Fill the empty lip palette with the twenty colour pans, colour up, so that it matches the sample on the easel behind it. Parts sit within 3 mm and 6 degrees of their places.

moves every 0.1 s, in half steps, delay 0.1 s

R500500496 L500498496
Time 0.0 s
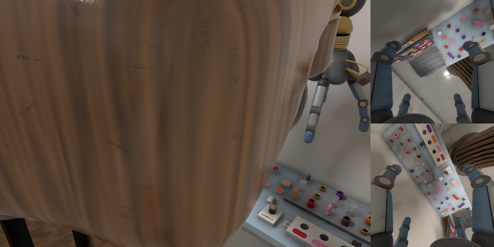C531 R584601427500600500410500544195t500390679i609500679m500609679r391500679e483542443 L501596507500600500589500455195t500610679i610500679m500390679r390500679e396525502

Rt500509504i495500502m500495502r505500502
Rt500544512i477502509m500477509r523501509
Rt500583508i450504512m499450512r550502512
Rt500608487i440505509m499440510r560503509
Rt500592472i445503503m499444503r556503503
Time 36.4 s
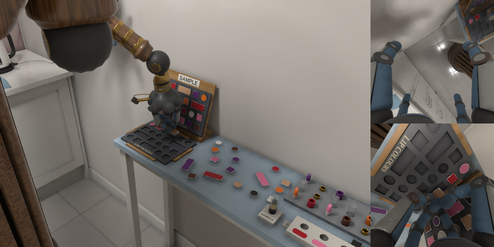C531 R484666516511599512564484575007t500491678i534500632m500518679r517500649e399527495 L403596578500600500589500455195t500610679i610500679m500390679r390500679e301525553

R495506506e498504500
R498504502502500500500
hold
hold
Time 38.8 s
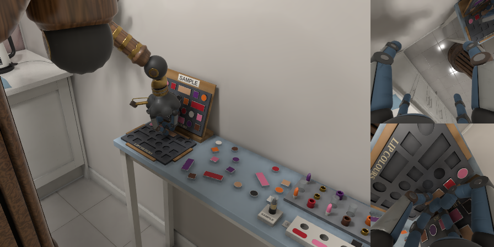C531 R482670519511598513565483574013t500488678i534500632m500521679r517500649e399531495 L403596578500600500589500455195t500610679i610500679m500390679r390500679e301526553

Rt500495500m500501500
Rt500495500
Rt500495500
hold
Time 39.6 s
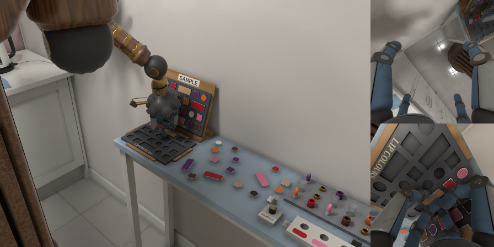C531 R482670518511598513564483575024t500478679i534500632m500522679r517500649e399530495 L403596578500600500589500455195t500610679i610500679m500390679r390500679e301526553

R521474478498484500500
R530474469496478500500t500501500
R539478462496474498500
R543482455494468497500
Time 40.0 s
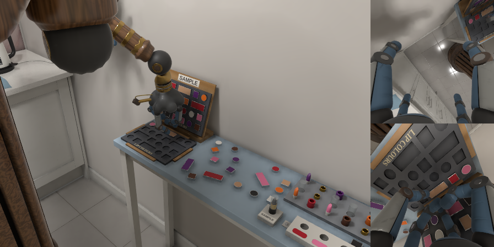C531 R487664514510599513555484582025t500477679i534500632m500522679r517500649e400528495 L402596578500600500589500455195t500610679i610500679m500390679r390500679e301526553

R546488451494464497500
R548492449494464497500
R550496451494464497500
R550498451494462497500
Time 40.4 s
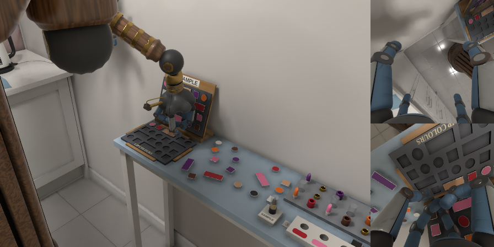C531 R497661504509599511531486594025t500478679i534500632m500522679r517500649e404533498 L403596578500600500589500455195t500610679i610500679m500390679r390500679e301526553

R550500449494462495500
R548500449494464495500
R548498449496464496500
R546500451496464496500
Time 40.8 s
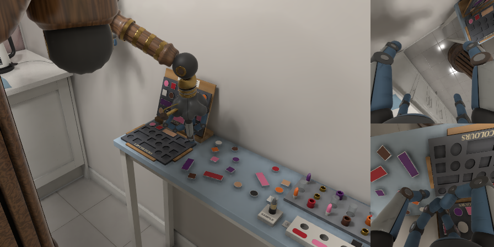C531 R508661494509599510502490599025t500478679i534500632m500522679r517500649e411542501 L403596578500600500589500455195t500610679i610500679m500390679r390500679e301526553

R548500451495464493500
R548500449497464494500e531554508
R548500449499464494500e538558506
R548500451499462494500e542556505
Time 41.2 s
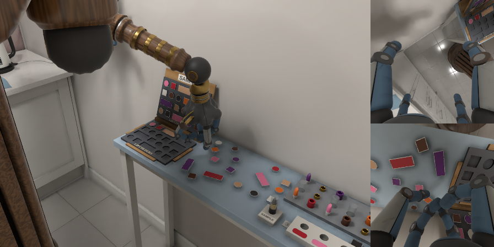C531 R518661483510599509474494596025t500478679i534500632m500522679r517500649e419553504 L403596578500600500589500455195t500610679i610500679m500390679r390500679e301526553

R548500449497462494500e544554503
R548500449499464494500e546556501
R546502451499464494500e548554499
R541504456499468494500e543550497
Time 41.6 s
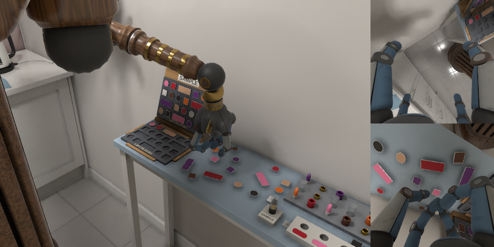C531 R529661473512599511447497585025t500478679i534500632m500522679r517500649e429565505 L403596578500600500589500455195t500610679i610500679m500390679r390500679e301525553

R535506462500474496500
R526508469500480496500
R521508478500484496500
R512508487500490498500
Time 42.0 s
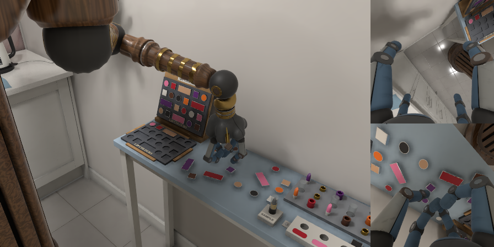C531 R537663465513598513430499571025t500478679i534500632m500522679r517500649e438575504 L403596578500600500589500455195t500610679i610500679m500390679r390500679e301526553

R507508491
hold
hold
hold
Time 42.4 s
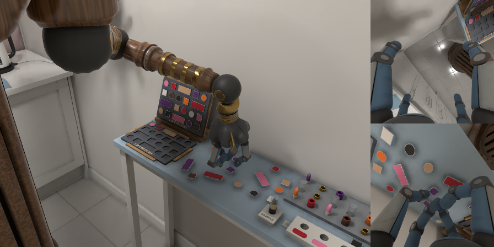C531 R539664463513598514427500568025t500478679i534500632m500522679r517500649e441578503 L402596578500600500589500455195t500610679i610500679m500390679r390500679e301526553

R500512498
R502524500
R502528500500498500500
R500528498
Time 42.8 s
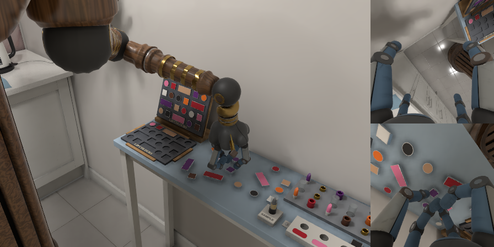C531 R539668464513598514427500568025t500478679i534500632m500522679r517500649e441579503 L402596578500600500589500455195t500610679i610500679m500390679r390500679e301526553

R500522498
R500514498
R500506496
hold
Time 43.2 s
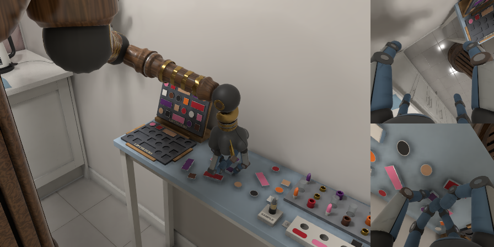C531 R539672464513598514426500568025t500478679i534500632m500522679r517500649e441582502 L403596578500600500589500455195t500610679i610500679m500390679r390500679e301526553

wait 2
Rt500506499m500495498
R500500498
Rt500506499m500495498
Rt500506499m500495499
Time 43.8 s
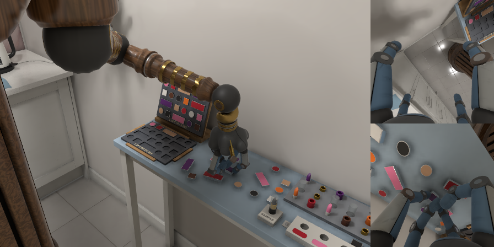C531 R539672464513598514426500568017t500482678i534500632m500519677r517500649e441582502 L403596578500600500589500455195t500610679i610500679m500390679r390500679e301526553

Rt500507498m500495499
Rt500506499
Rt500506499m499494498
Rm499493496
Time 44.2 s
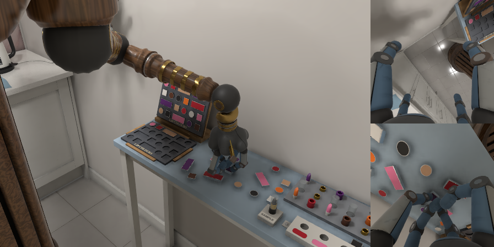C531 R539672464513598514426500568008t500488677i534500632m500516677r517500649e441582502 L402596578500600500589500455195t500610679i610500679m500390679r390500679e301526553

Rt500508497
hold
hold
R500500498
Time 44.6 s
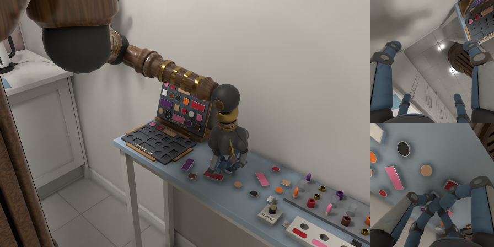C531 R539672463513598514426500568007t500490678i534500632m500517678r517500649e440582502 L403596578500600500589500455195t500610679i610500679m500390679r390500679e301526553

R500496498
R500490500
R498486502
R491482505
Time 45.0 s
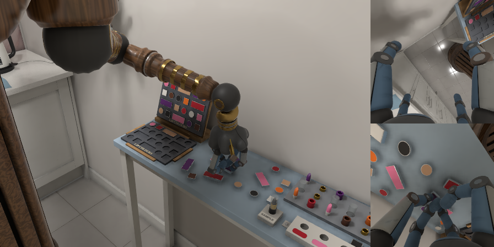C531 R539671464513598514426500568007t500491678i534500632m500518678r517500649e440581502 L403596578500600500589500455195t500610679i610500679m500390679r390500679e301526553

R485480512
R475480523
R468482533
R459486544e438478495
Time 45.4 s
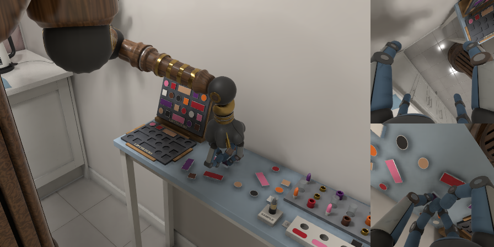C531 R535667467513598514426500568007t500491678i534500632m500518678r517500649e435577503 L403596578500600500589500455195t500610679i610500679m500390679r390500679e301526553

R450490553500498500500e426474492
R443496560e423470487
R438498563
R436500565
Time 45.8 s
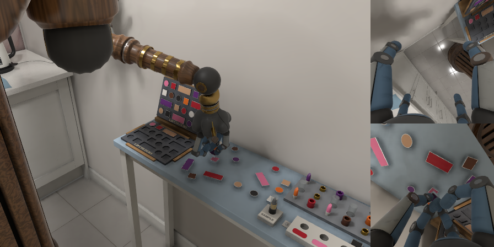C531 R524664479513598514426500567007t500491678i534500632m500518678r517500649e419571501 L402596578500600500589500455195t500610679i610500679m500390679r390500679e301526553

R436500565502498502500
R438500565
R440500564500498500500
R445500558500498500500
